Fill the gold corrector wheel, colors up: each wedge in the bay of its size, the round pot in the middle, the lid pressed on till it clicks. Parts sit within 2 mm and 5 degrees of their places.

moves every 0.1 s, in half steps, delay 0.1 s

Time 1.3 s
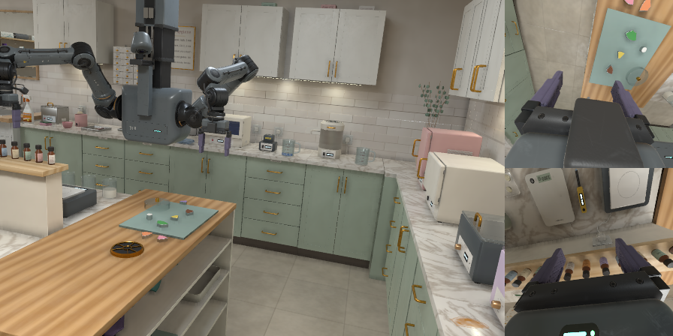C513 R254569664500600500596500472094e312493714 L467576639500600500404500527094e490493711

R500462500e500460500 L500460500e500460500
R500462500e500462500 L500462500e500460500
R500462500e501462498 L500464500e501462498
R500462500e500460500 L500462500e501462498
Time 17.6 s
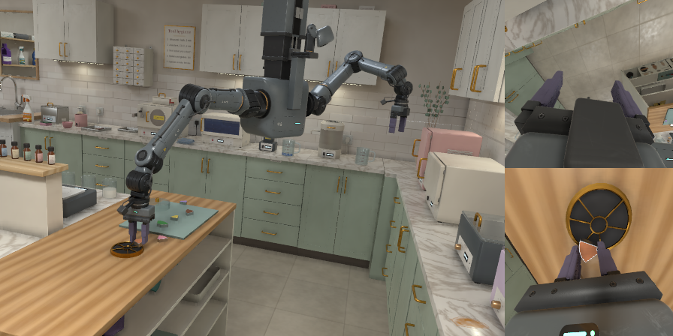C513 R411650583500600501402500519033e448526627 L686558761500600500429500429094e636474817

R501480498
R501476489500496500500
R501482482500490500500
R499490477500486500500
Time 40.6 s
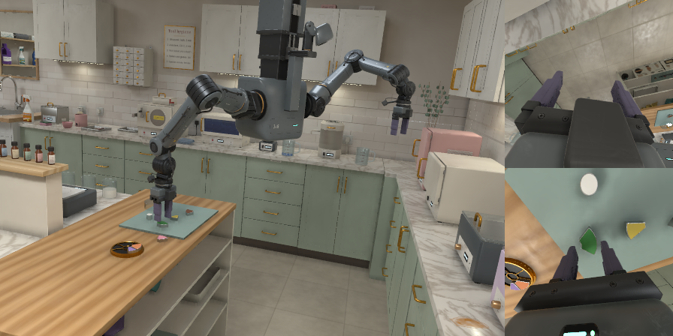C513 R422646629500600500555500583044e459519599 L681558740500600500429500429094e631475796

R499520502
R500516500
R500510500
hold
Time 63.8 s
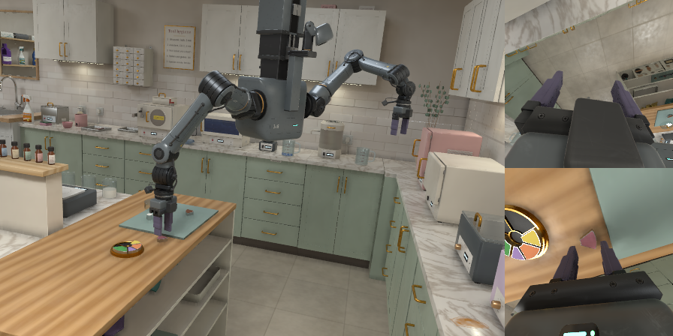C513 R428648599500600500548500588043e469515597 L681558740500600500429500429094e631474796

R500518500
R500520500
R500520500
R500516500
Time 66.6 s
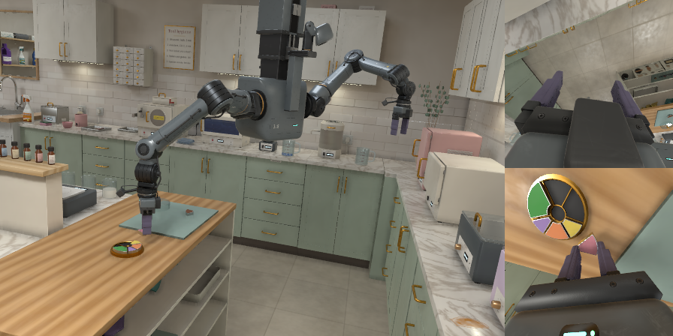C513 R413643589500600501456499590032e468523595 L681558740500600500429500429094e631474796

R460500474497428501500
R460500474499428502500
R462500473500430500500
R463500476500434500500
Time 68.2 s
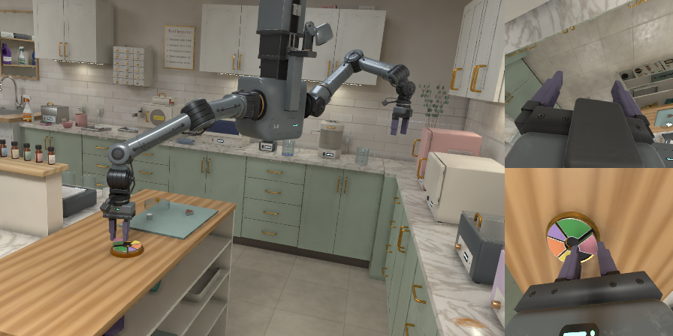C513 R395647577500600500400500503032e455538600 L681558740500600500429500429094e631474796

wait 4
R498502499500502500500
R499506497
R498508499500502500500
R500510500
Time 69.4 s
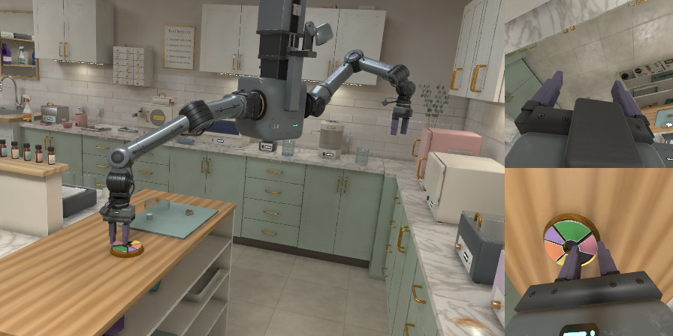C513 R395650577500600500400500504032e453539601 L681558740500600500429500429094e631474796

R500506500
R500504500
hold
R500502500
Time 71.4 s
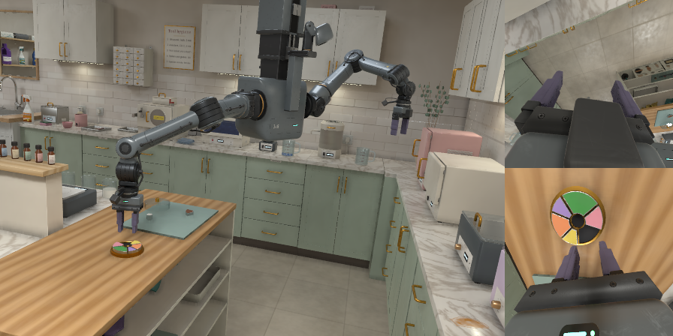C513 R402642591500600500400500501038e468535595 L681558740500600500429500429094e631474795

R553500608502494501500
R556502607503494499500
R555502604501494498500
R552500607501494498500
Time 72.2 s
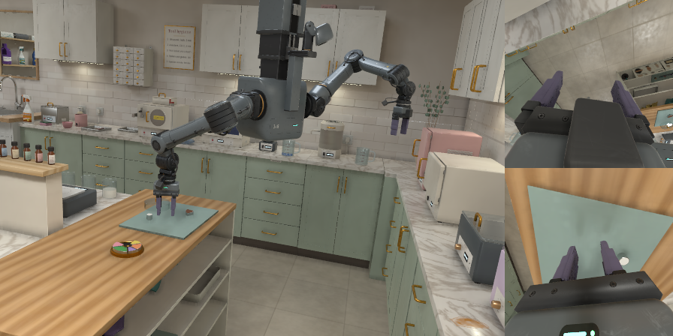C513 R427642638499600499400499492043e473538594 L681558740500600500429500429094e631474796

R551500604501494498500
R550500602501494498500
R544500587500496500500
R535502566500496500500e420498534
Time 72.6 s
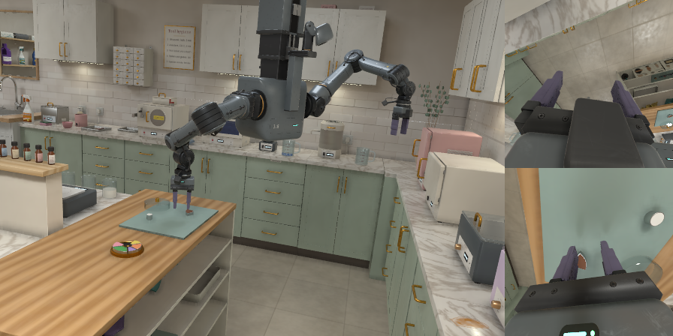C513 R439642663499600500401499487043e457540599 L681558740500600500429500429094e631474796

R523506542e433484532
R510510519e459486521
R503510506e483494507
hold
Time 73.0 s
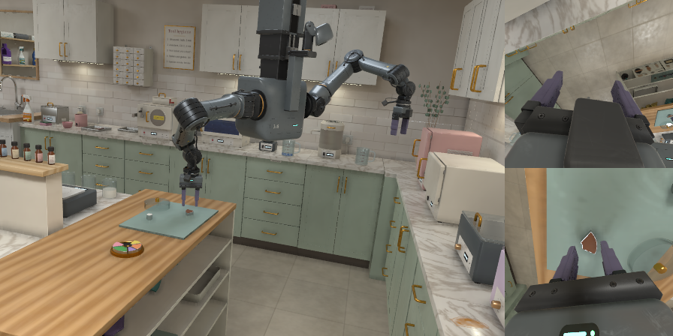C513 R442644669500600500401500486043e447538604 L681558740500600500429500429094e631475796

hold
R498500499
hold
hold
R500504500
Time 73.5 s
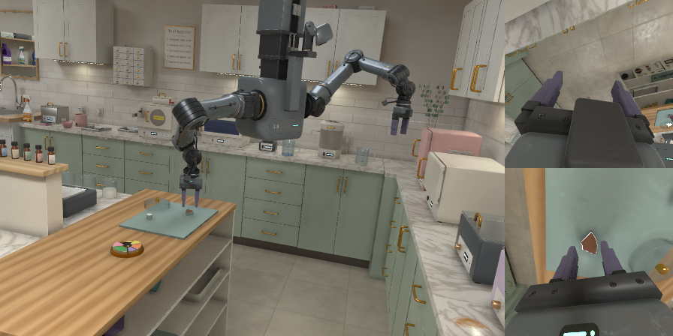C513 R442644669500600500401500486043e447538604 L681558740500600500429500429094e631474796

R500508500e488492510
R498514499e484490509
R498518499e482492513
R500520500e482496513
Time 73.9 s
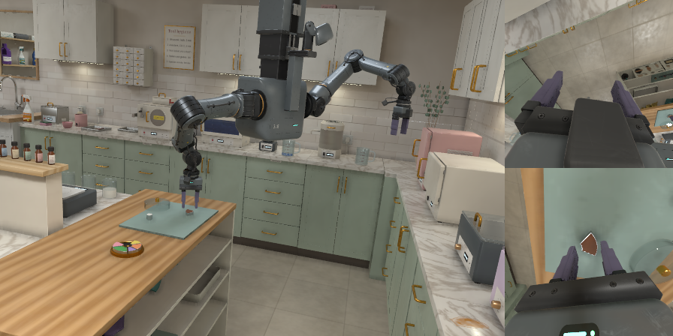C513 R442646669500600500401500486043e444536606 L681558740500600500429500429094e631475796

R500520500e482496513
R500514500e486496509
R500508500e490496506
R500504500
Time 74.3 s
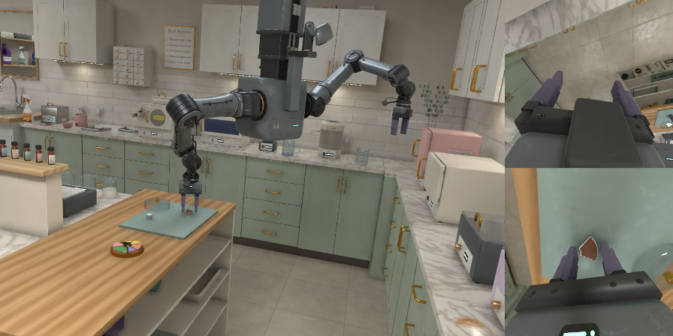C513 R442650669500600500401500486043e440535608 L681558740500600500429500429094e631474796

R500502500
hold
R500500500500500500460
R500500500500500500460
R500500500500500500460
hold
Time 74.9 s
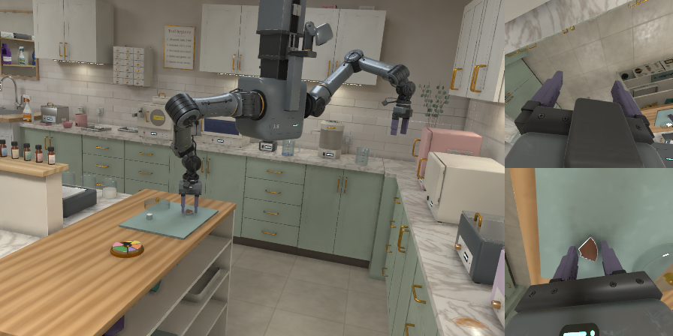C513 R442650669500600500401500486040e440535608 L681558740500600500429500429094e631474796

R500500500500500500460
hold
hold
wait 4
R500488500
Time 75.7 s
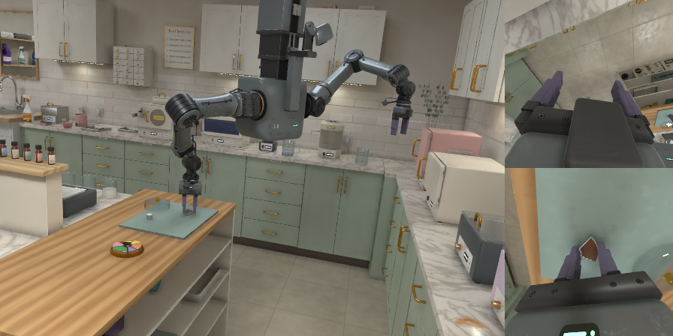C513 R442650669500600500401500486033e440535608 L681558740500600500429500429094e631474796

R499476497
R494468486500504500500
R486468472500512500500
R475480446500524500500
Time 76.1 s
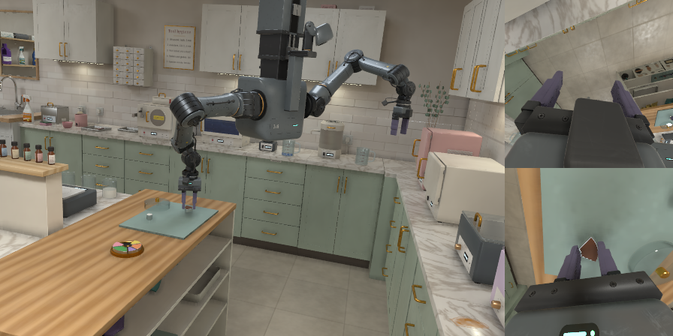C513 R440643664500600500400500493033e448533603 L681558740500600500429500429094e631474795

R464492424500534500500
R455498406500540500500
R451500397500542500500
R448500393499544502500
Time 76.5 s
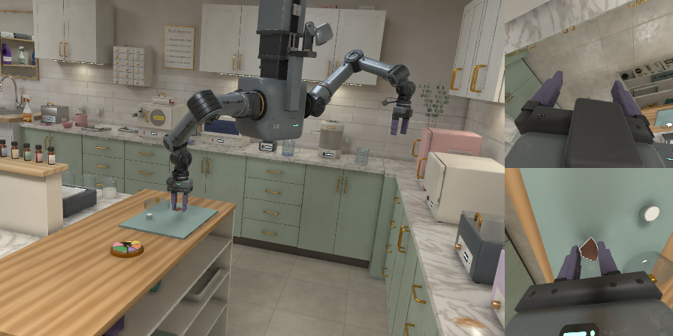C513 R431643646500600501402500519033e464528596 L681558740500600500429500429094e631474795

R447500392499546502500
R448500393500548500500
R448500393500548500500
R448500393499546502500
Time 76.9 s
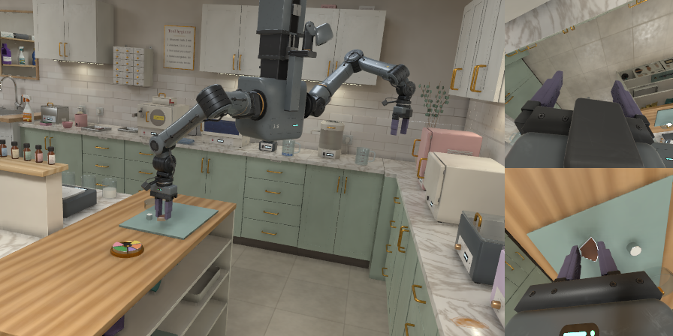C513 R419643622501600501415500552033e468524595 L681558740500600500429500429094e631474796

R448500393499546502500
R449500396499546502500
R451500401499542502500
R456500408500538500500
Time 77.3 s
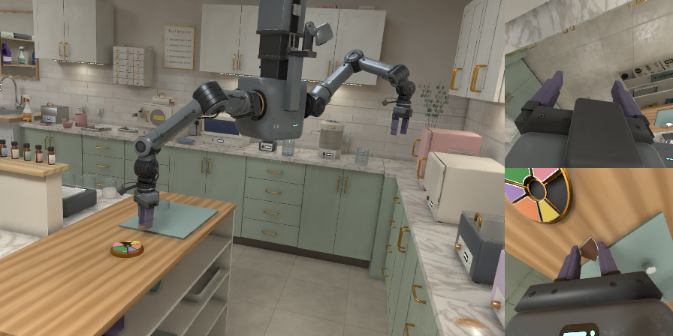C513 R408643599500600501437499578033e463522597 L681558740500600500429500429094e631474796

R461500420498536499500
R470500438497528501500
R477504454499520502500
R486508467499514502500
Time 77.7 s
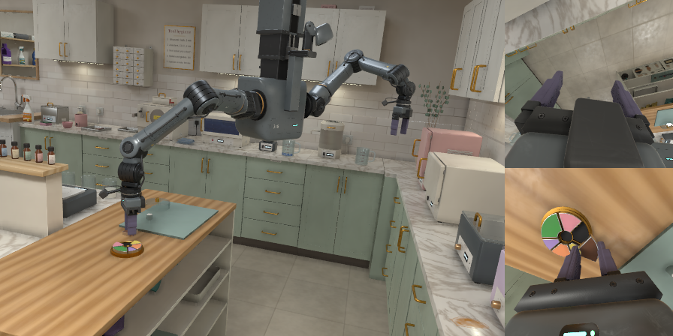C513 R401644583500600500457500590033e456524600 L681558740500600500429500429094e631474796

R491510479500510500500
R497512489
R497512496
R500508500
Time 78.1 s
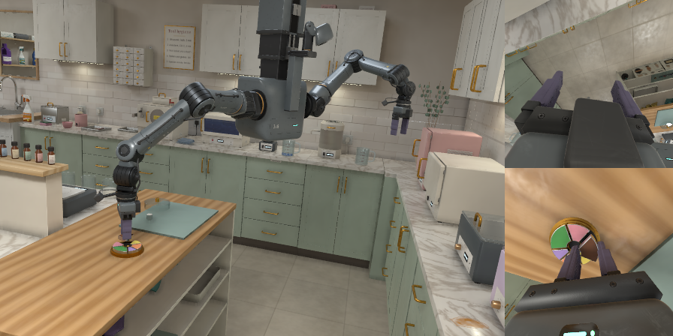C513 R400646581500600500460500592033e453525601 L681558740500600500429500429094e631474796

R500504500
R500502500
hold
hold
hold
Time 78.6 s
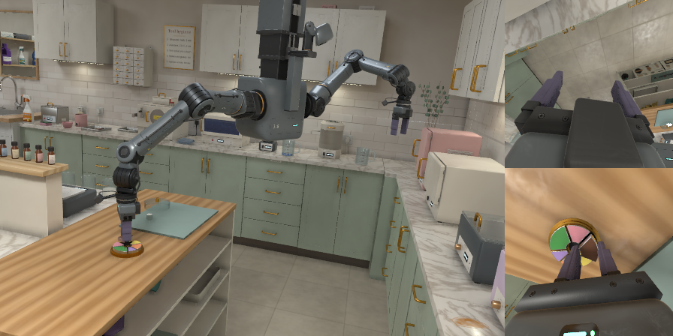C513 R400647581500600500460500592033e453526601 L681558740500600500429500429094e631474796

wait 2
R500502500
R499504502
R501506503
R502508501
R500508500
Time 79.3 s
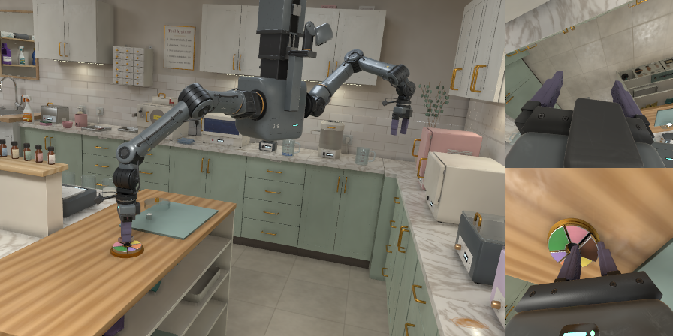C513 R400648582500600500460500592033e452526601 L681558740500600500429500429094e631474796

R498508499
R500508500
R500506500
R500504500
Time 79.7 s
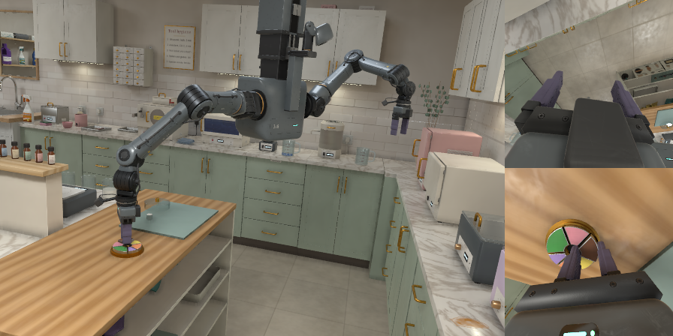C513 R400650582500600500460500592033e451527602 L681558740500600500429500429094e631474796

R500504500
hold
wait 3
R499502502500500500510
R499502502500500500506
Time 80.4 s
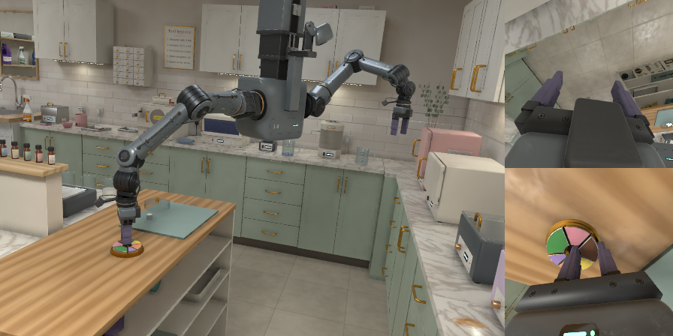C513 R400650581500600500460500592033e451527602 L681558740500600500429500429094e631474796

hold
hold
R503494499
R502484501
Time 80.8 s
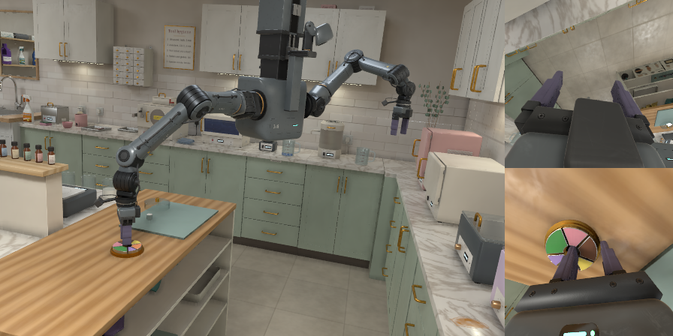C513 R400650582500600500460500592039e451527602 L681558740500600500429500429094e631474796

R501470514
R503458533
R505460559
R507478588
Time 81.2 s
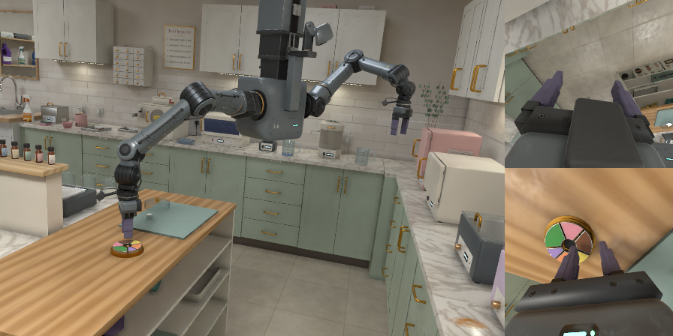C513 R400643587500600500460500591039e456522600 L681558740500600500429500429094e631474796

R508494608500500500497
R507500617
R507500617
R508500620
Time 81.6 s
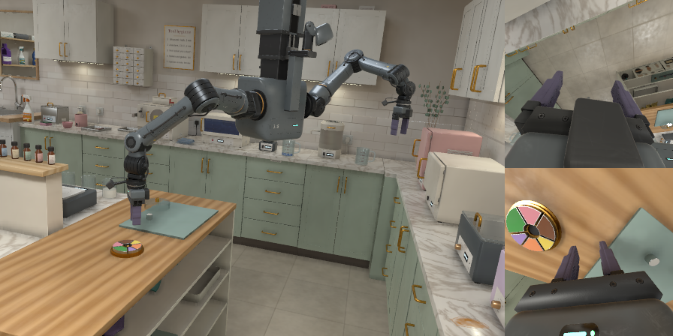C513 R402641611500600500460500592038e457522600 L681558740500600500429500429094e631474796

R510500617
R509500614
R506502599
R505504575
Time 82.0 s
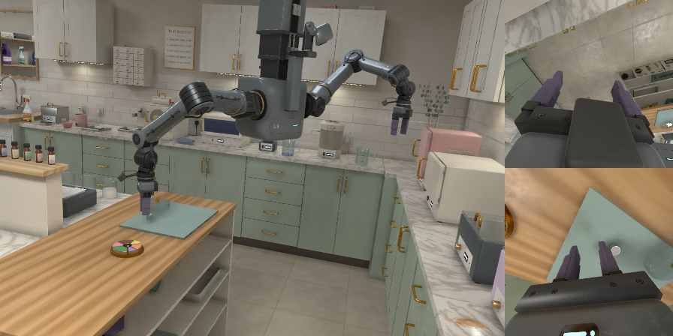C513 R404641639500600500460500592036e450525603 L681558740500600500429500429094e631474796

R504506548
R502510522
R501510507
hold
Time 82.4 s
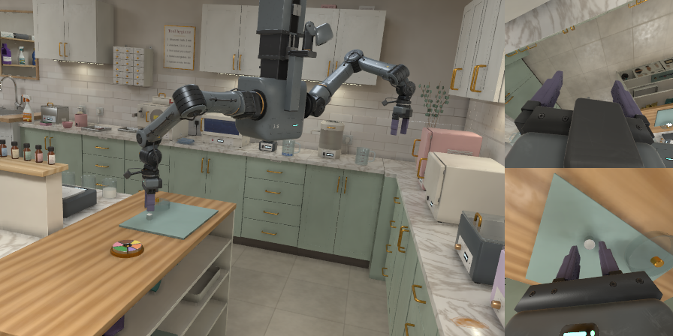C513 R405642646500600500460500592036e446527605 L681558740500600500429500429094e631474796

hold
hold
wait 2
R500504500
R500508500
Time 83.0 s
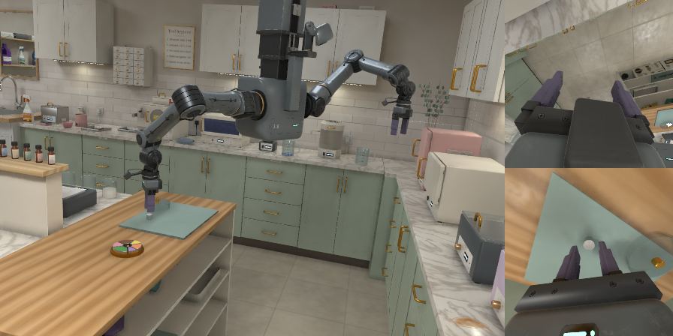C513 R405643646500600500460500592036e446527605 L681558740500600500429500429094e631474796

R500514500
R500518500
R500520500
R500518500
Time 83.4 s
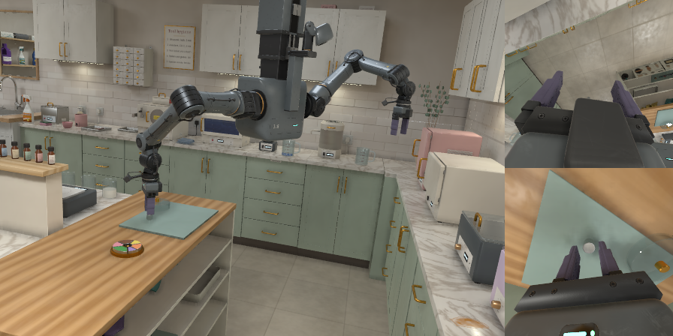C513 R405647646500600500460500592036e444528606 L681558740500600500429500429094e631474796

R500514500
R500510500
hold
hold
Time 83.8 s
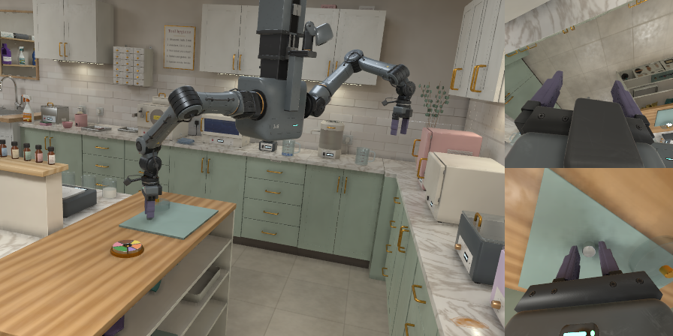C513 R405649645500600500460500592036e443529607 L681558740500600500429500429094e631474796

R500500500500500500463
hold
hold
hold
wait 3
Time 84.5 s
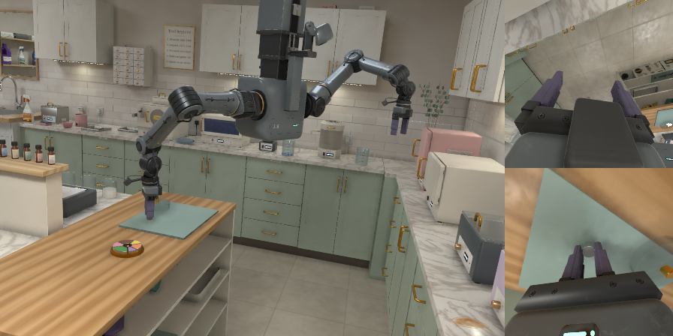C513 R405649646500600500460500592022e443529607 L681558740500600500429500429094e631474796

hold
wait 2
R500488500
R499476497
R500468484
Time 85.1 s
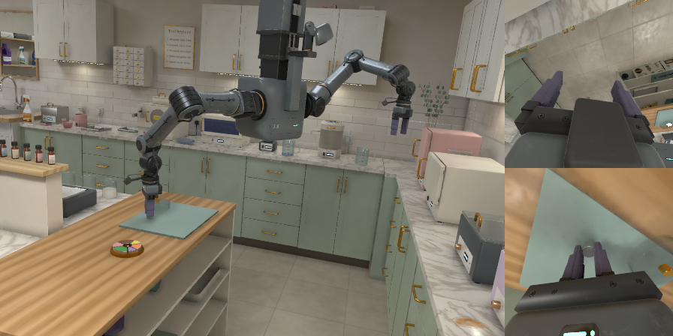C513 R405646645500600500460500592022e444528606 L681558740500600500429500429094e631474796

R499468468
R500482441
R498494415
R498500394
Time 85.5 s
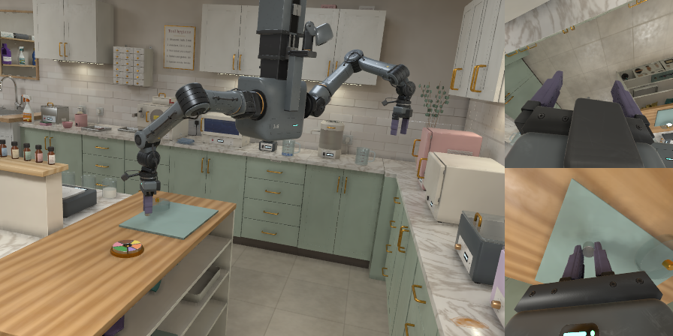C513 R404642633500600500460500592022e451524602 L681558740500600500429500429094e631474795

R496500384
R499500379
R498500381
R496500384
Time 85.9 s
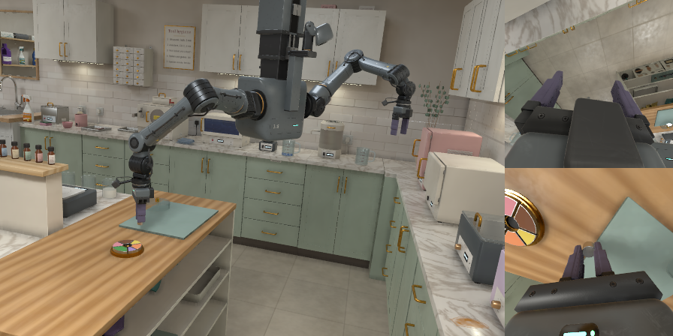C513 R404642604500600500460500592022e458521599 L681558740500600500429500429094e631474795

R496500389
R498500397
R499500409
R499500429
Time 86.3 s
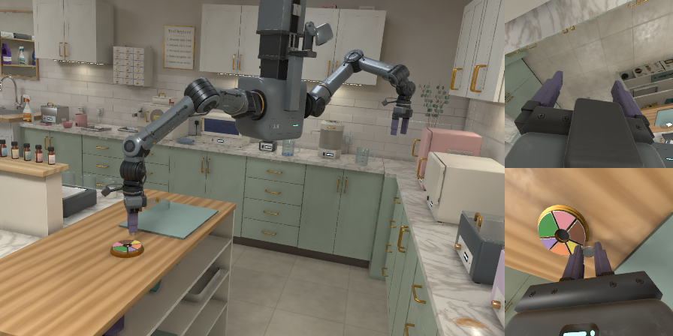C513 R403642582500600500460500592022e457521600 L681558740500600500429500429094e631474796

R498504449
R498508465
R499510477
R499512488
